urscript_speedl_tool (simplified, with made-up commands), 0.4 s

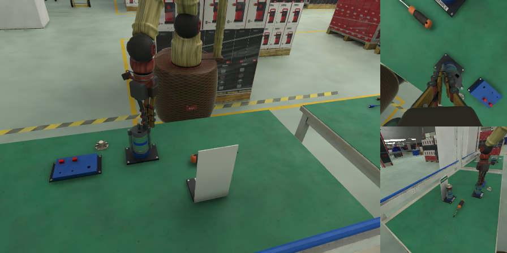R -136 527 715, 0 100 0, -52 0 -85, 7. Base. Camera 677, 3 60 80, 100 -4 0

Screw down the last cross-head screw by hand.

speedl(in_tool([0.006, -0.012, 0.000, -0.01, -0.01, 2.10]), a=5)
rq_move(254)
set_base([0.000, 0.000, 0.000])
